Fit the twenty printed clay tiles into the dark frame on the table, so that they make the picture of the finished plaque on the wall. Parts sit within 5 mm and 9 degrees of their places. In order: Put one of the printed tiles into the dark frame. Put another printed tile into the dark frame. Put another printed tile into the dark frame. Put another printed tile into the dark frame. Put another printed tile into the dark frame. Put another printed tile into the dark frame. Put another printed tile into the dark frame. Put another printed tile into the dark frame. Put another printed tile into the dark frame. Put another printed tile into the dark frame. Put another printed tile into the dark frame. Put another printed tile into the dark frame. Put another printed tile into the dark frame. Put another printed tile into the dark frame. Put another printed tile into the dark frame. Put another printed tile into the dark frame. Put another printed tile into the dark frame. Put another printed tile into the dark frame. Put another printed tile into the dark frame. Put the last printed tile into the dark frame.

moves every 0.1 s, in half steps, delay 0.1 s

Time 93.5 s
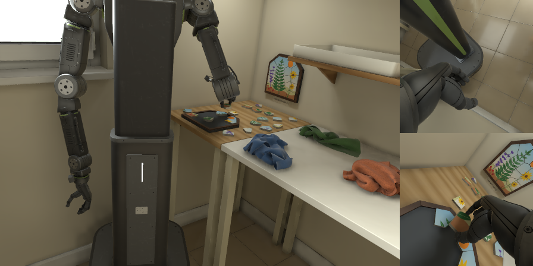C522 R540616645501600501569499573029t513511604i512568605m505538553r492535547l482534543e529571553 L388702528442580481420440491040t513487604i518434605m503434606r490434602l477432592e384582551

R402512400497502501500e490454419
R403518403e499450428
R411526409e501454441
R420530421e505462455
R437534440e512474475
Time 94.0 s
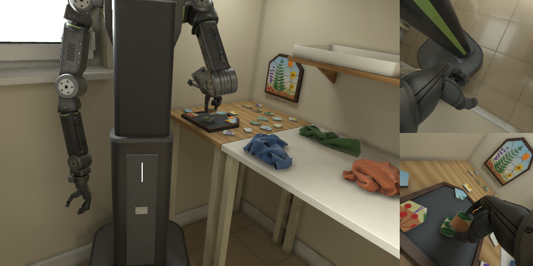C522 R521618625501600500571499571029t513511604i512568605m505538553r492535547l482534543e525563537 L388702528442580481420440491040t513487604i518434605m503434606r490434602l477432592e385582551

R459534459e510486487
R478526478e505494496
R490514490
hold
hold
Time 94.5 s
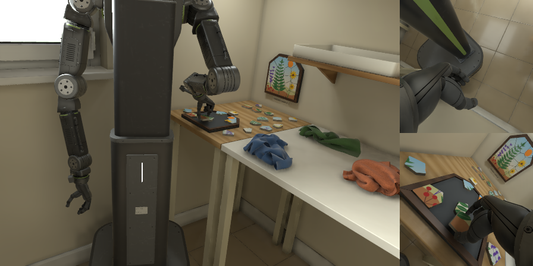C522 R514624618501600500570500571029t513511604i512568605m505538553r492535547l482534543e525560534 L388702528442580481420440491040t513487604i518434605m503434606r490434602l477432592e385582551

hold
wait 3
R503502504
hold
hold
hold
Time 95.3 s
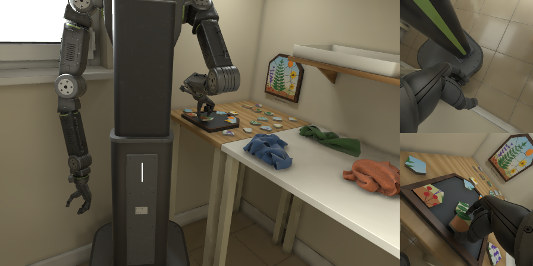C522 R514624618500600500570500571029t513511604i512568605m505538553r492535547l482534543e525560534 L388702528443580481420440491040t513487604i518434605m503434606r490434602l477432592e385582551

Rt499510499r499501499l500501500
hold
hold
R498504499498500499500
R499508497497498498500
R499510497
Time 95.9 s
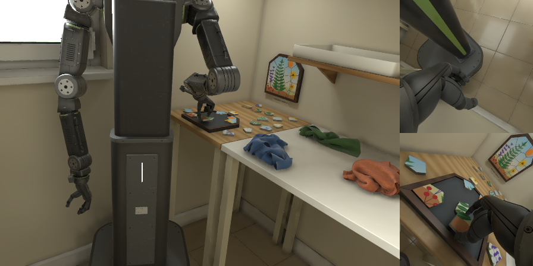C522 R514624618500600499570500571029t512511604i512568605m505538553r491536547l482535543e525560534 L388702528442580481420440491040t513487604i518434605m503434606r490434602l477432592e385582551

R498510499
hold
R499506502
Rt501510499
R502502501t501507500i501493500
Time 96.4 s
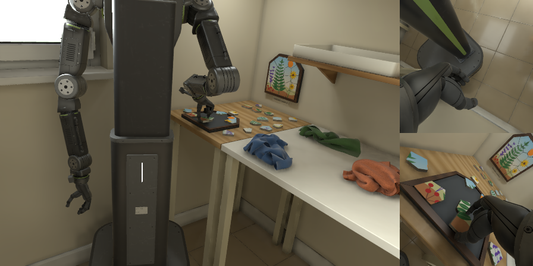C522 R514626618501600498570501572029t512511604i512568605m505538553r491536547l482535543e525561534 L388702528442580481420440491040t513487604i518434605m503434606r490434602l477432592e385582551

Rt500502500i500498500
Rt500499500i500501500
Rt500499500i500501500
Rt500498500i500502500
hold
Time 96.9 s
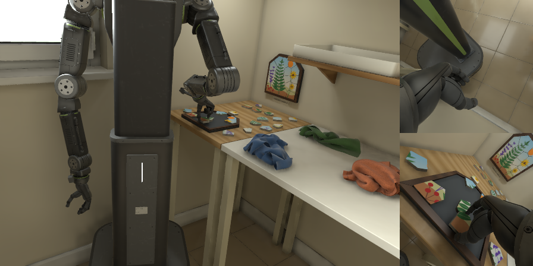C522 R514626618501600498570501572032t512509605i512570605m505538553r491536547l482535543e525561535 L388702528442580481420440491040t513487604i518434605m503434606r490434602l477432592e385582551

R501498503
R502488505m500499504r500500501l500500502
R507476513m500499506r500498505l501498504
R520466530m500499506r500499504l501497504
R536460550t500503500i500497500m500500506r500498507l501498505e504518523
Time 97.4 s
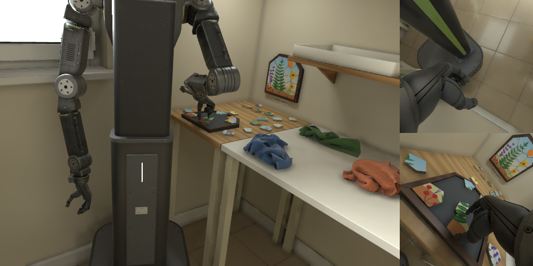C522 R515624619501600498570501572033t512508605i512571605m505536558r491535550l482534546e526561535 L388702528443580481420440491040t513487604i518434605m503434606r490434602l477432592e385582551

R552462575t501503500
R566468591t501508500i501492500m500501500r500500501l500500501
R573474603t501500500i500499500m500500501r500500501l500500501
R578482607t500505500i500495500m500500499r500501500l500501500
R579486610t500499500i500502500m500500501r500500501l500500501
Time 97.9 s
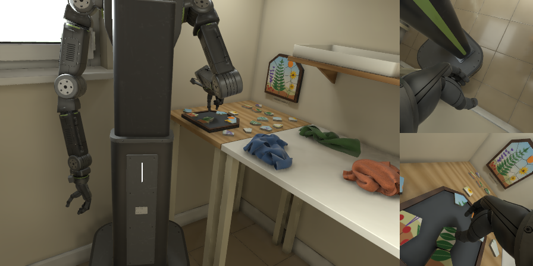C522 R525618633501600498570501572025t513513605i513565605m505537562r491534554l482533549e530566545 L388702528443580481420440491040t513487604i518434605m503434606r490434602l477432592e384582551

R579490610e546518599
R579492610e545512600
R579496610e540506600
R580498611e533502601
R579500608503502499500e527500600
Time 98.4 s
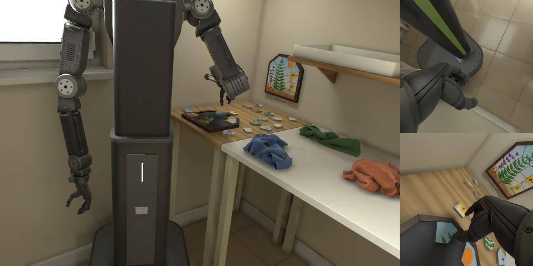C522 R542616656501600497569501572027t513512605i513567605m505537562r491534555l482533550e539570565 L388702528442580481420440491040t513487604i518434605m503434606r490434602l477432592e385582551

R579502608503504499500
R578504607503504499500
R578506607503504499500
R578510607503506499500
R578512607503506499500
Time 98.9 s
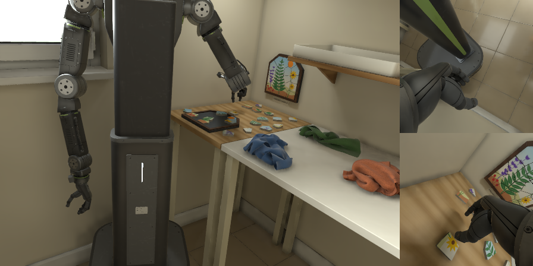C522 R559617679500600498571501571027t513512605i513567605m505537562r491534555l482533550e544569587 L388702528442579481420440491040t513487604i518434605m503434606r490434602l477432592e384582551

R577514604503508499500
R570516596503508499500
R563518585
R546520565503504499500
R532520545
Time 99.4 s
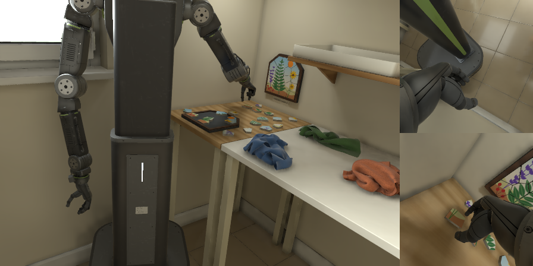C522 R574620700499600499574501567027t513512605i513567605m505537562r491534555l482533550e542564612 L388702528442579481420440491040t513487604i518434605m503434606r490434602l477432592e384582551

R516514525
R506508510502502497500
R500502500
hold
hold
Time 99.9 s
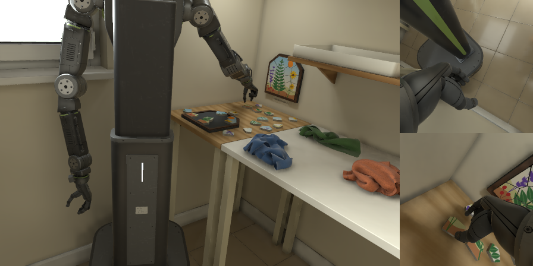C522 R579623707500600500576500565027t513512605i513567605m505537562r491534555l482533550e539560621 L388702528442579481420440491040t513487604i518434605m503434606r490434602l477432592e384582551

hold
hold
hold
R497496496
hold
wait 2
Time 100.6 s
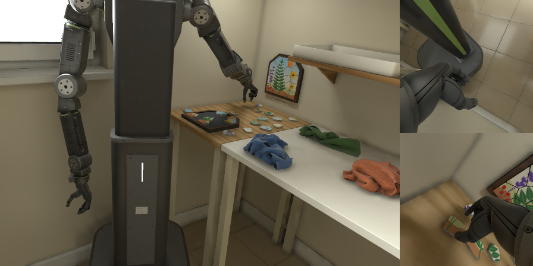C522 R579623706500600500576500565027t513512605i513567605m505537562r491534555l482533550e539561621 L388702528442579481420440491040t513487604i518434605m503434606r490434602l477432592e384582551

hold
R498512499
R498526499499502502500
R497536498
R497536498500502500500
R497530496
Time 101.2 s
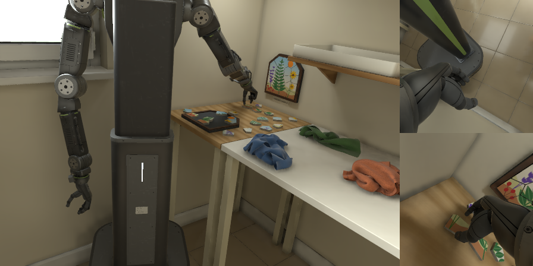C522 R579627706500600500576501565027t513512605i513567605m505537562r491534555l482533550e538560623 L388702528442579481420440491040t513487604i518434605m503434606r490434602l477432592e384582551

R499520497
R499510497
hold
hold
Rt500503500i500497500
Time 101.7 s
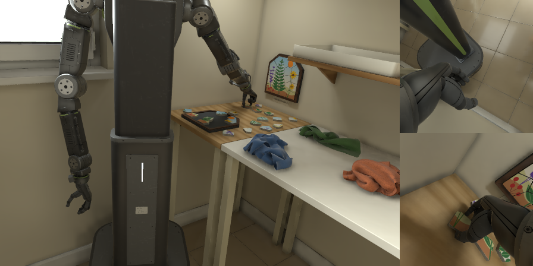C522 R579631706500600500576500565027t513512605i513567605m505537562r491534555l482533550e536559625 L388702528442579481420440491040t513487604i518434605m503434606r490434602l477432592e384582551

Rt500505500i500495500
Rt500505500i500495500
Rt500500499i500498500
Rt500504499i500496499m500500499l501500499
Rt501509499i501491499m500500497r500500498l501500498
R499496497
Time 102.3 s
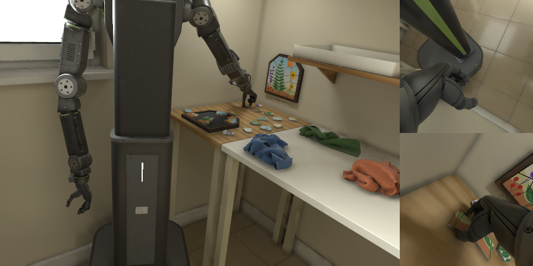C522 R578631706500600500576500565023t513514604i513564605m505537562r491534555l482533550e536559625 L388702528442579481420440491040t513487604i518434605m503434606r490434602l477432592e384582551

R497486496t501510499i501491499m500500497r500500497l501500498
R494474490m500500497l501500498
R485458473502502501500t500509498r500500498
R474450451500504500500m500500497r500500498l500500498
R457446421500506500500
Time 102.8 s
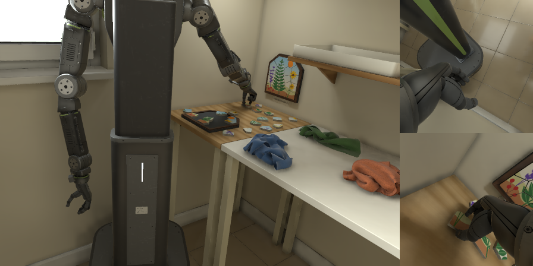C522 R578628705500600500577500564021t513516604i513563606m505537557r492534552l483533547e538562621 L388702528442579481420440491040t513487604i518434605m503434606r490434602l477432592e384582551

R443448397500508500500m500500498r500500498l500500498
R432458380500508500500m500500498r500500498e523530364
R428466373499510502500
R427474372499508502500
R427480372499508502500t501509499m500501499r500501499l500501499
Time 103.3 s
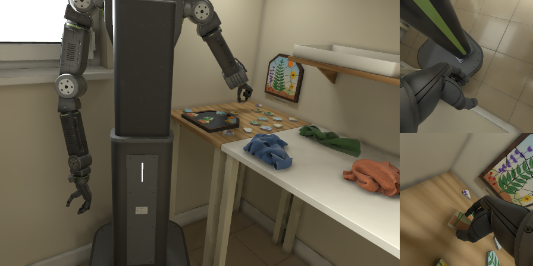C522 R568619688501600501579499561021t513516604i513563606m505537554r492533549l482533545e543569595 L388702528442580481420440491040t513487604i518434605m503434606r490434602l477432592e385582551

R428486371499508502500
R426490370497508501500
R426494370497508501500e472498382
R426498370497508501500r500501499l500501499e468492381
R428500371e463484381
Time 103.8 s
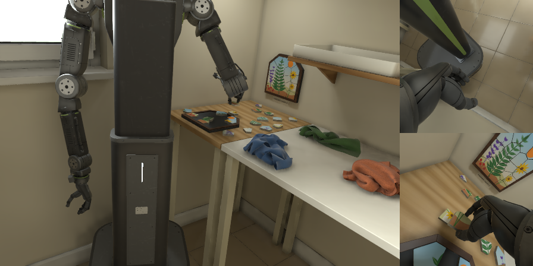C522 R553616662500600501583499556022t513516604i513563606m505538553r492534548l482534544e539571569 L388702528442579481420440491040t513487604i518434605m503434606r490434602l477432592e385582551

R428504371499506502500
R428506371e437472378
R425510371r499501499
R427512372
R428516375
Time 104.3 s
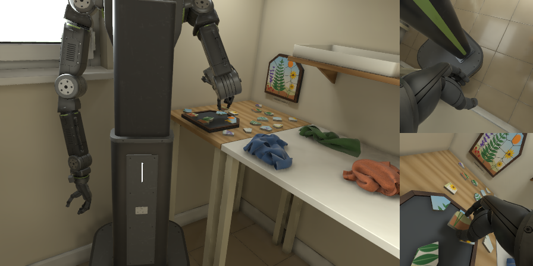C522 R538616635500600501585500553022t513516604i513563606m505538553r492535547l482535543e528567544 L388702528442580481420440491040t513487604i518434605m503434606r490434602l477432592e385582551

R434520383e443434404
R442526399e467436427
R456530423e497450455
R469530449e518468480
R483522472e521484496
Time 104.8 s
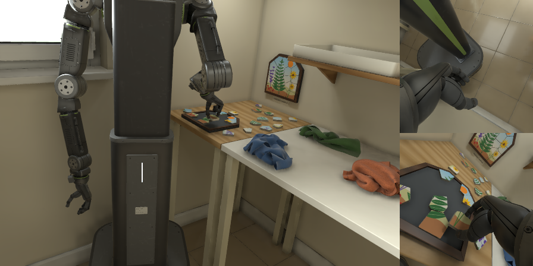C522 R523621609500600501585500553022t513516604i513563606m505538553r491536547l482535543e519554525 L388702528443580481420440491040t513487604i518434605m503434606r490434602l477432592e385582551

Re513494501
R497504496
hold
hold
hold
hold
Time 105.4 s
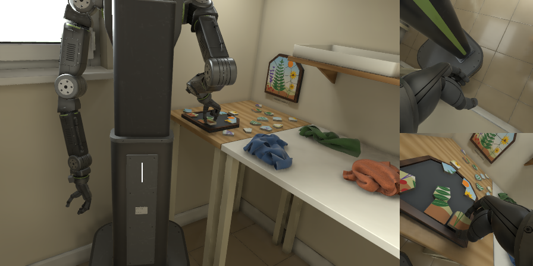C522 R521623605499600500585500553022t513516604i513563606m505538553r491536547l482535543e521552525 L388702528442580481420440491040t513487604i518434605m503434606r490434602l477432592e385582551

hold
R503502504
hold
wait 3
R499504502499500497500e508504507
R499510502e515506510
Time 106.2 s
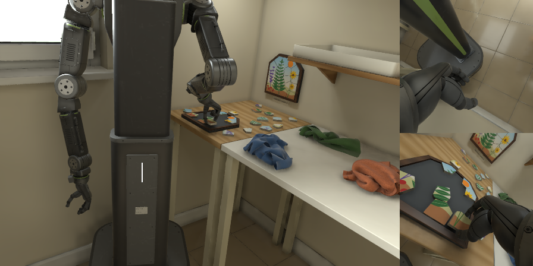C522 R522624606499600500585500553022t513516604i513563606m505538553r491536547l482535543e521552525 L388702528442580481420440491040t513487604i518434605m503434606r490434602l477432592e385582551

R499514502e520506513
R499514502e522504514
R500510504
R500508504
hold
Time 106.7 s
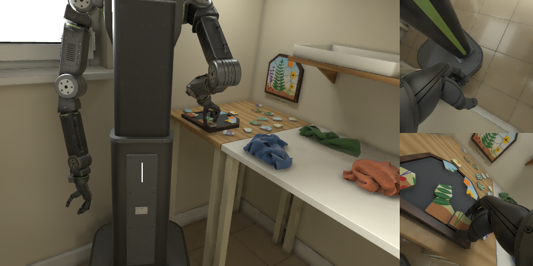C522 R522626606501600500585500553022t513516604i513563606m505538553r491536547l482535543e525553527 L388702528442580481420440491040t513487604i518434605m503434606r490434602l477432592e385582551

R499504502
hold
R498502499t500507499i500493499
Rt500502500i500498500
Rt500499500i500501500
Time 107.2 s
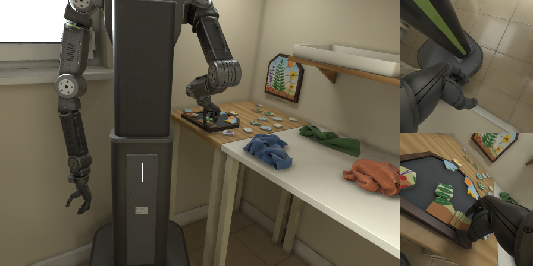C522 R521627606500600500585500553022t513516604i513563606m505538553r491536547l482535543e525554528 L388702528442580481420440491040t513487604i518434605m503434606r490434602l477432592e385582551

Rt500499500
Rt500498500i500502500
hold
R501498503
R502488501498502499500m500499504r500498502l500498502
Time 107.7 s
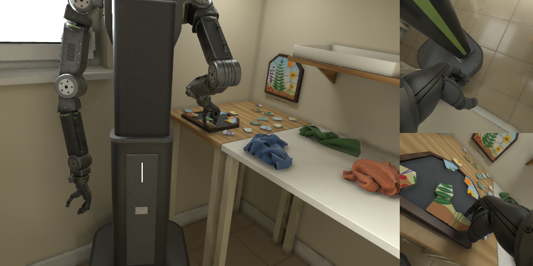C522 R521627606500600500585500553026t513513605i513566606m505538553r491536547l482535543e525553528 L388702528442580481420440491040t513487604i518434605m503434606r490434602l477432592e385582551

R503474499498504499500m500499506r500498505l500498505
R511458492500512500500m500499506r500499504l500499503
R522448485500520500500t500498500i500502500m500500505l501500502
R536452476500530500500t500493500i500507500r500500502l501500501e490476476
R544462470500538500500m500500502e487480479
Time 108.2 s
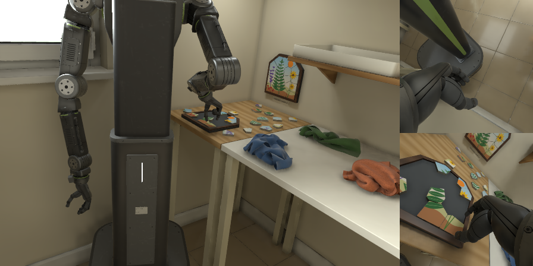C522 R524620604500600500589500546027t513512605i513567606m505537561r491534551l482533547e524551526 L388702528442580481420440491040t513487604i518434605m503434606r490434602l477432592e385582551

R550478468500542500500l500500501
R551492466501544498500r500500502l500500501
R552504467501546498500l500500501
R551512466500546500500l501500501
R549520470500542500500r500500502l501500501
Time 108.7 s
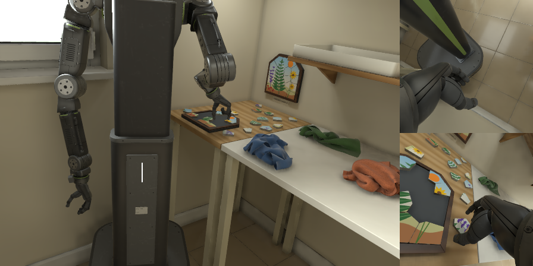C522 R533617598500600500598500521035t513506605i512573606m505536562r491534554l482533548e520548522 L388702528442580481420440491040t513487604i518434605m503434606r490434602l477432592e384582551

R542524473498536499500l500500501e484512505
R532528479499528497500l500500501e489514508
R524530486499520497500
R514522492500512500500
R506512497500506500500
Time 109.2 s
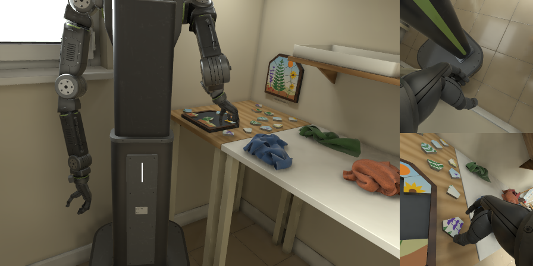C522 R542622592500600500600500495036t513506605i512573606m505536562r491534556l482533550e516551522 L388702528442580481420440491040t513487604i518434605m503434606r490434602l477432592e385582551

hold
hold
hold
R499514502
R499528502
R499536502
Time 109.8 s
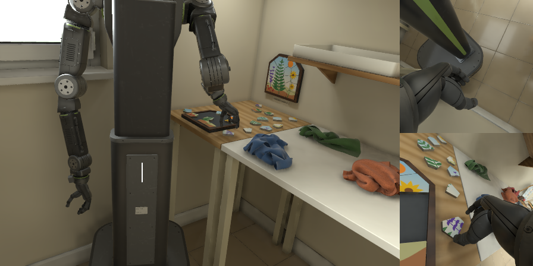C522 R542623592500600500600500493036t513506605i513573606m505536562r491534556l482533550e516552523 L388702528442580481420440491040t513487604i518434605m503434606r490434602l477432592e385582551

R499536502
R499530502
R500522500
hold
R499506502
